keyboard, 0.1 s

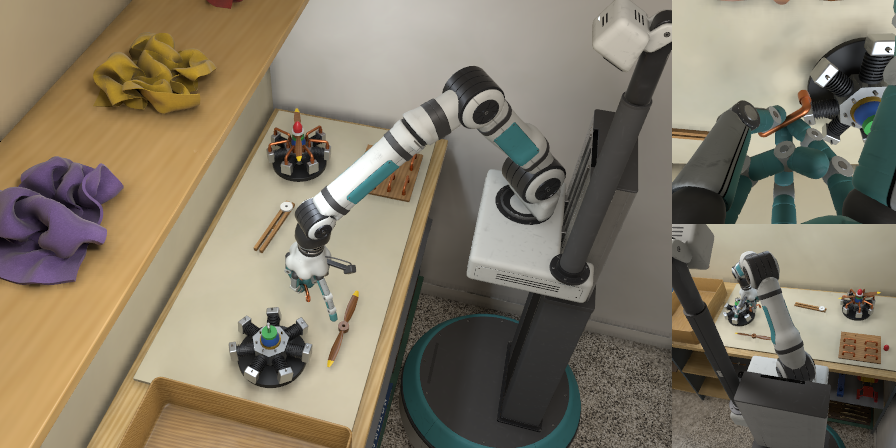R -76 1320 1005, -12 99 7, -95 -10 -31, 6, tips 0 -10 146, 110 -36 130, 6 9 147, -7 9 147, 20 7 93. Base. Camera 1487, 0 74 67, 100 0 0

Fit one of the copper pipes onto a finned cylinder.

> a7 s23 q2 x6
